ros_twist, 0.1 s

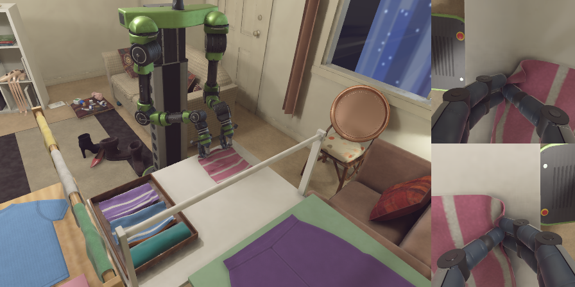R 403 -43 19, -2 0 -100, -100 4 2, 0, tips 0 -7 146, 12 3 148, -12 5 148. L 404 116 20, -1 0 -100, 100 1 -1, 0, tips 0 7 147, 12 -5 148, -12 -5 148. Base. Camera 1385 -756 1004, -63 51 -59, 60 80 5

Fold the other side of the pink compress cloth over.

right_twist: {linear: {x: 0.003, y: 0.000, z: 0.030}, angular: {x: -0.02, y: 0.04, z: -0.05}}
right_gripper: {position: 0.000}
right_thumb: {thumb_x: 0.000, thumb_y: 0.000, thumb_z: 0.000}
right_index: {index_x: 0.000, index_y: 0.000, index_z: 0.000}
right_middle: {middle_x: 0.000, middle_y: 0.000, middle_z: 0.000}
left_twist: {linear: {x: 0.005, y: -0.002, z: 0.026}, angular: {x: -0.02, y: 0.03, z: 0.00}}
left_gripper: {position: 0.000}
left_thumb: {thumb_x: 0.000, thumb_y: 0.000, thumb_z: 0.000}
left_index: {index_x: 0.000, index_y: 0.000, index_z: 0.000}
left_middle: {middle_x: 0.000, middle_y: 0.000, middle_z: 0.000}
cmd_vel: {linear: {x: 0.000, y: 0.000}, angular: {z: 0.00}}
